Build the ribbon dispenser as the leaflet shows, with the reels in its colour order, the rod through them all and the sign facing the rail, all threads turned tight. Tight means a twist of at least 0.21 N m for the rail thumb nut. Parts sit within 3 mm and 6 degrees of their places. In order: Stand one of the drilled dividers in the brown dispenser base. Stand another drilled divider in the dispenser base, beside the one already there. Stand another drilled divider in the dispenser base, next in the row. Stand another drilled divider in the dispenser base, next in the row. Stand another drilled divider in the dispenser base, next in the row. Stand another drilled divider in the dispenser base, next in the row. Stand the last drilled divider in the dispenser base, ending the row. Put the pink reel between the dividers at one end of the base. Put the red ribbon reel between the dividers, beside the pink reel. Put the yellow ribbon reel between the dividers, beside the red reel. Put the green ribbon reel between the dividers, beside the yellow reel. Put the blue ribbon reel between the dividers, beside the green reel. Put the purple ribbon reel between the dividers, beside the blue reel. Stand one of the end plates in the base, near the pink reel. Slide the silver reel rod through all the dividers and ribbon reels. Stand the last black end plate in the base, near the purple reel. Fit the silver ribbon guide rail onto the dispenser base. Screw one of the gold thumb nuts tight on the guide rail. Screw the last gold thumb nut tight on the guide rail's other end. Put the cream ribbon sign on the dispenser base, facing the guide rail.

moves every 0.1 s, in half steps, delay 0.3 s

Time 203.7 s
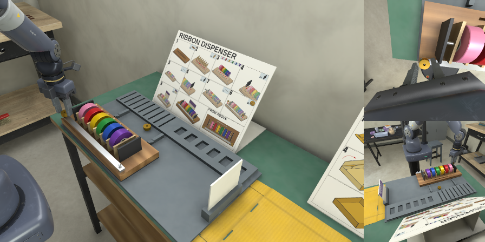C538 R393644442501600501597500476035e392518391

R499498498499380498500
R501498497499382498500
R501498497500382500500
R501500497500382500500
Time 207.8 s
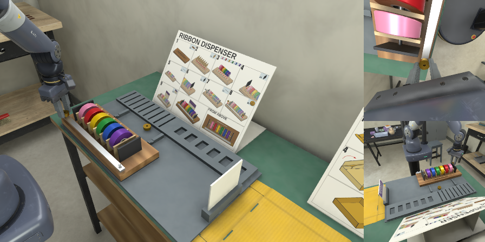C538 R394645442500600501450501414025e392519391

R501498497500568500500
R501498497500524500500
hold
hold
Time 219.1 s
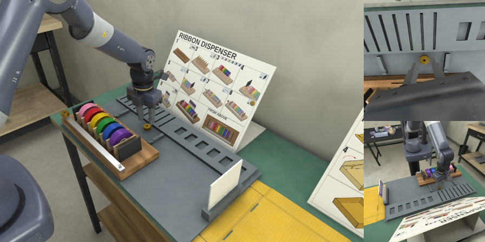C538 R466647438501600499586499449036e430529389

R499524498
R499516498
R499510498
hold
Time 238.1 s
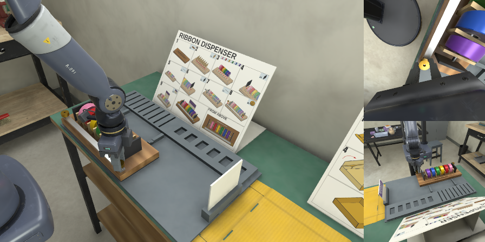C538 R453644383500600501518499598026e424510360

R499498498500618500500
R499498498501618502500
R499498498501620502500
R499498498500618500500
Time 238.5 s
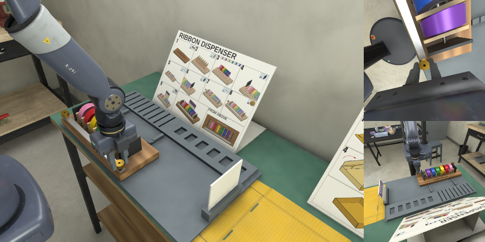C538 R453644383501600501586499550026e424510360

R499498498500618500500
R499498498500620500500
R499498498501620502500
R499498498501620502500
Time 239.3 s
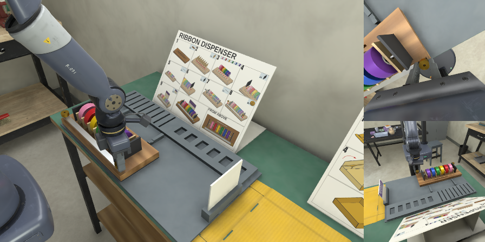C538 R453644383500600500529500404026e424510360

R499498498500618500500
R499498498500618500500
R499498498501618502500
R499498498501620502500
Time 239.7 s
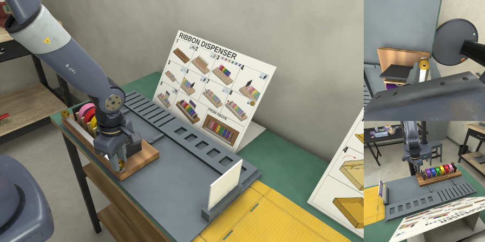C538 R453644383501600500443501418025e424510360

R499498498500620500500
R499498498500620500500
R499498498500618500500
R499498498501600502500
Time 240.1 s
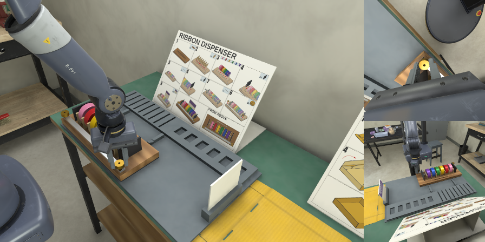C538 R453644383501600501400501492025e424510360

R499498498501554502500
R499498498500516500500
R499498498500502500500
hold
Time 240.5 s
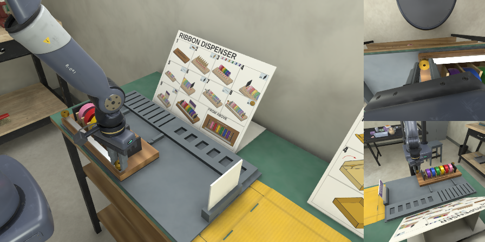C538 R453644383501600500423500564025e424510360

R499498498500500500510
hold
hold
hold
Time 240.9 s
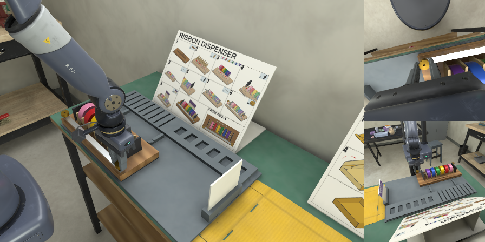C538 R453644383501600500425500566026e424510360

R500498500500482500500
R500496500500436500500
R500494500500398500500
R499496498500382500500
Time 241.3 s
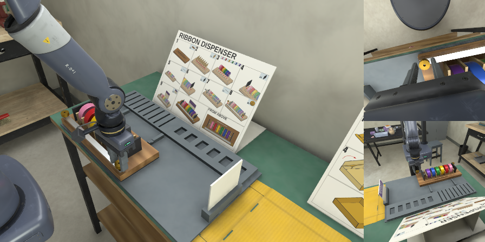C538 R453644383501600500424500565035e424510360

R499498498500380500500
R500500500500382500500
R500500500500382500500
R499500498500384500500
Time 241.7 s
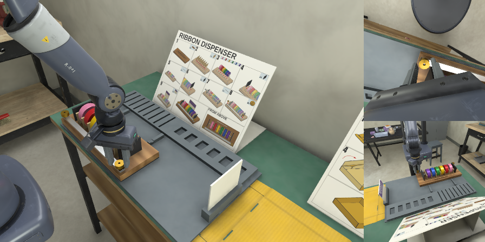C538 R453643383501600500400501495035e423509360

R499498498500382500500
R502498499500380500500
R502500499500380500500
R499500498500382500500
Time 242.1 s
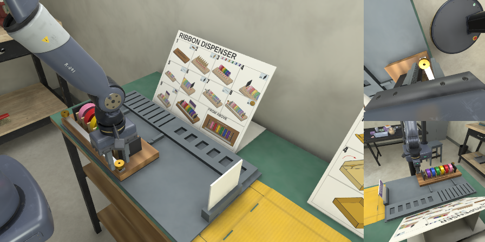C538 R453644383501600500441501419035e423509360

R499500498500382500500
R499498498500382500500
R500498500500382500500
R500500500499382498500
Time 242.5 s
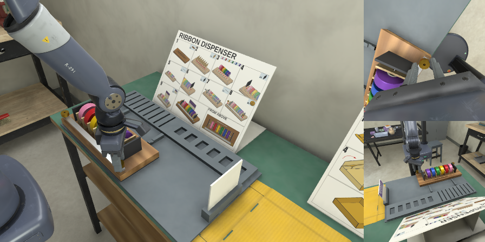C538 R453643383500600500526500404035e423509360

R500500500499382498500
R499500498500380500500
R499498498500380500500
R499500498500380500500
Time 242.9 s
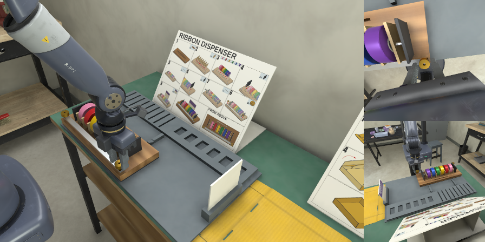C538 R453644383501600500591499460035e423509360

R499500498500382500500
R500500500500384500500
R500500500499382498500
R499502498499382498500
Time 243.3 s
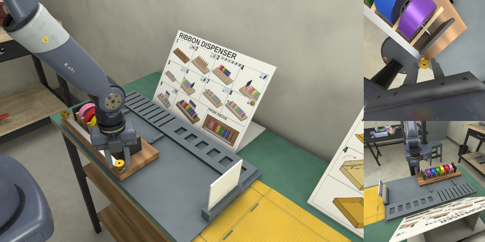C538 R453644383500600501588499547035e423509360

R499504498500398500500
R499502498500446500500
R500500500500486500500
hold
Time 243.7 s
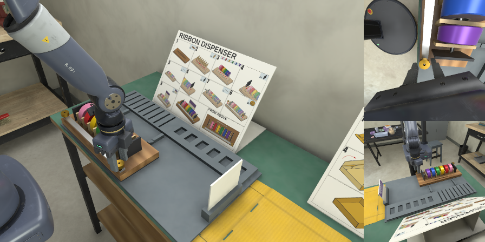C538 R453644383501600500520500598035e424510360

hold
hold
R499500498500500500478
hold
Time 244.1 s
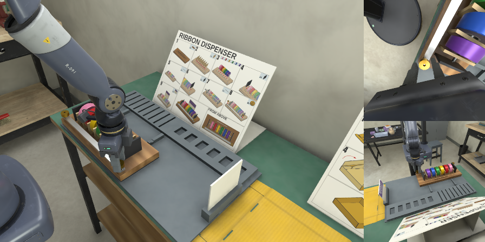C538 R453644383500600500506500600035e424510360

hold
hold
hold
hold
R499498498500526500500
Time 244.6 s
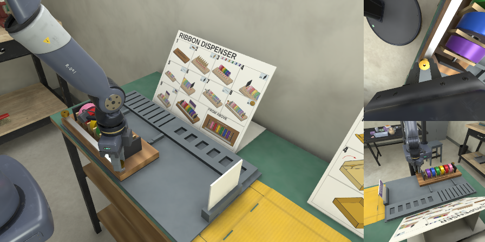C538 R453644383500600500506500600026e424510360

R499498498500574500500
R499498498500608500500
R499498498500618500500
R499498498500618500500
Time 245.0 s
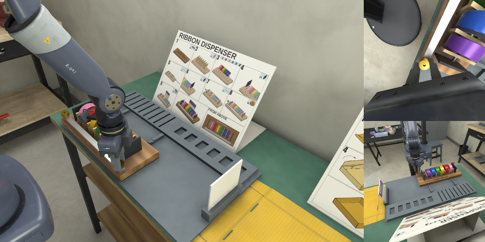C538 R453644383501600500521500598026e424510360

R499498498500616500500
R499498498503616501500
R499498498503618501500
R499498498501620502500
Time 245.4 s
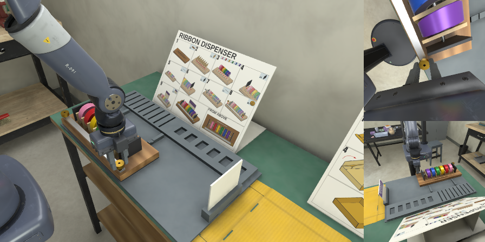C538 R453644383501600500589499545026e424510360

R499498498500618500500
R499498498500618500500
R499498498501618502500
R499498498501618502500
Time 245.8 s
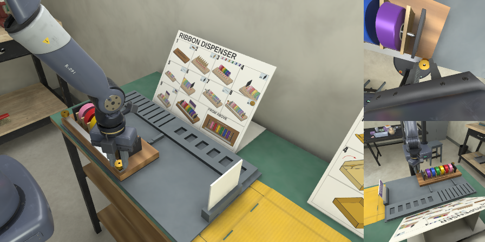C538 R453644383501600501591500459025e424510360

R499498498501620502500
R499498498501618502500
R499498498501618502500
R499498498500618500500
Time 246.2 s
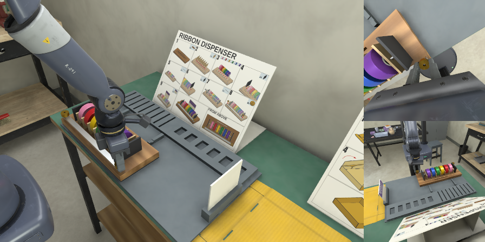C538 R453644383501600500525500403025e424510360

R499498498500618500500
R499498498500620500500
R499498498500620500500
R499498498501616502500
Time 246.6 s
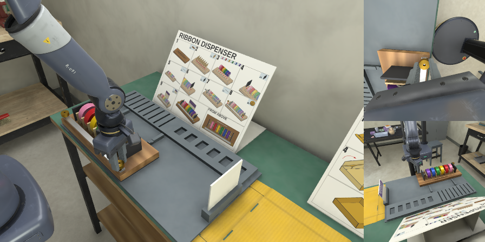C538 R453644383501600500441501420025e424510360

R499498498501618502500
R499498498500618500500
R499498498500618500500
R499498498500592500500
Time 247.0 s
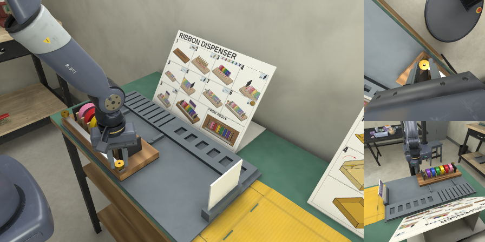C538 R453644383501600500400501496025e424510360

R499498498500546500500
hold
hold
hold
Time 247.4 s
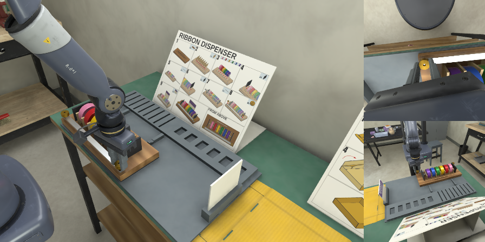C538 R453644383501600500424501565025e424510360

hold
hold
R499496498
hold
hold
R499496498500500500510
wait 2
R499500498
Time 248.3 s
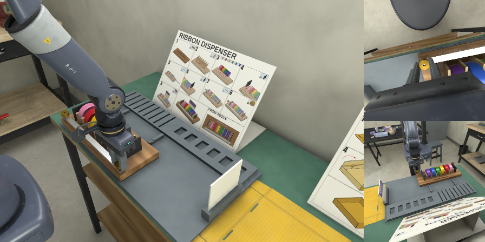C538 R453644383501600500425501566029e424510360

R499500498500496500500
R499498498500462500500
R500494500500418500500
R500494500500396500500
R499498498500388500500
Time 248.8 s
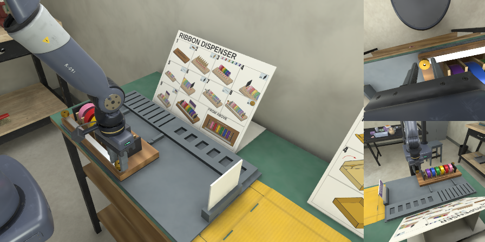C538 R453644383501600500422501562035e423510360

R499500498500388500500
R500500500500388500500
R500498500500388500500
R499500498500388500500
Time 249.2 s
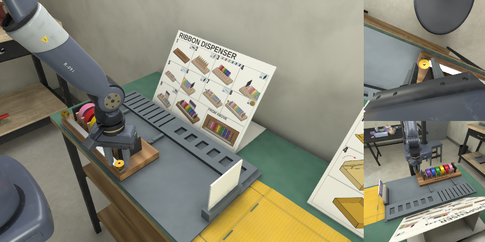C538 R453643383501600500401501489035e423509360

R499500498500390500500
R499500498500390500500
R500498500500388500500
R500498500499388498500
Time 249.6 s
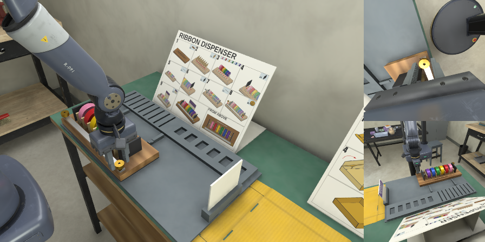C538 R453643383501600501442501419035e423509360

R500500500499388498500
R499500498500386500500
R499500498500388500500
R499498498500390500500
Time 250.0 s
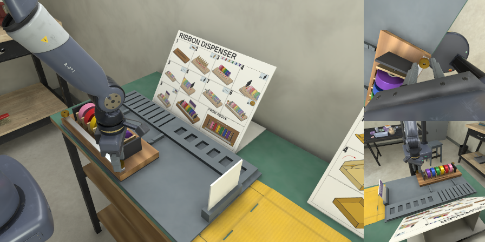C538 R453643383501600501522500402035e423509360

R499502498499390498500
R502504499499390498500
R500504500498426501500
R499500498500472500500
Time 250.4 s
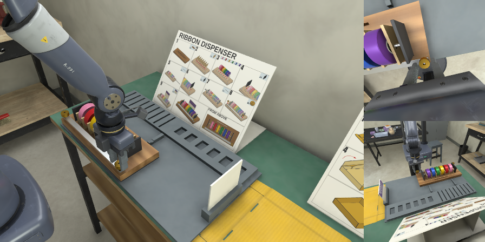C538 R453643383500600501588500452035e423509360

hold
R499500498500500500500
R500500500500500500478
hold
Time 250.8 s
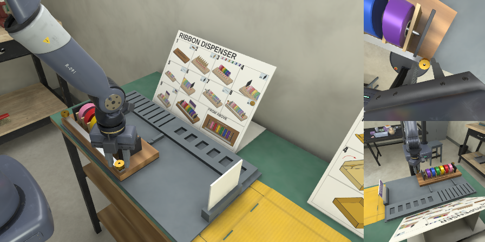C538 R453644383501600501600499494035e423510360

hold
hold
R499500498500504500500
R499500498500540500500
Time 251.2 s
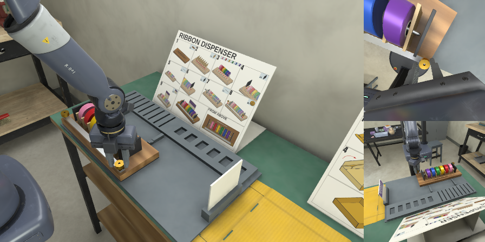C538 R453644383501600501600499494027e424510360

R499500498500584500500
R499500498501610502500
R499500498501614502500
R499500498501616502500
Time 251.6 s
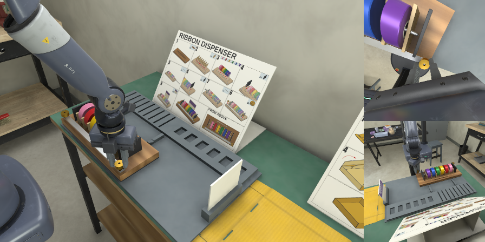C538 R453644383501600501596499473026e423510360

R499500498500616500500
R499500498500614500500
R499498498500614500500
R499498498501616502500
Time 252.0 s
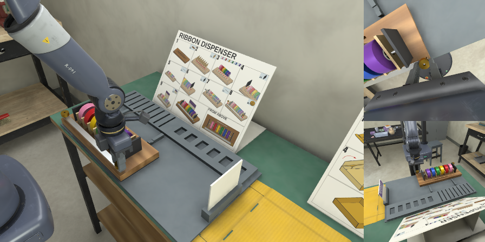C538 R453644383500600501542500409026e424510360

R499498498500616500500
R499498498500616500500
R499498498500612500500
R499498498502576499500
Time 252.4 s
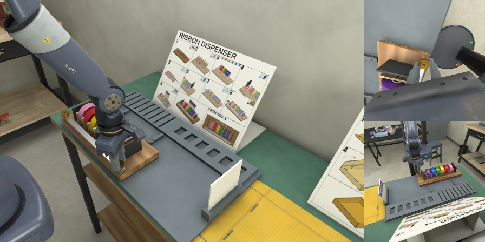C538 R453644383500600501458501409026e424510360

R499498498500530500500
R499498498500506500500
hold
hold
